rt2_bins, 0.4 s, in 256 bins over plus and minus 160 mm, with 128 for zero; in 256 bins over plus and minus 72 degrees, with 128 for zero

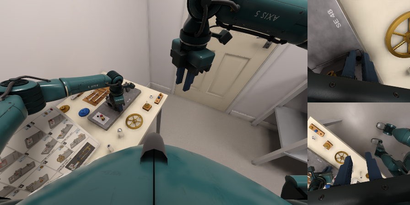R 395 -93 343, -1 1 -100, -88 -47 1, 28. L 531 196 41, -3 7 -100, -94 -35 0, 14. Base. Head 0 50. Camera 106 0 593, 64 0 -77, 0 -100 0

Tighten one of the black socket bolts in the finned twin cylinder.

0 128 128 128 128 128 128 191 125 127 128 128 128 85 255 128 128 128 128 128
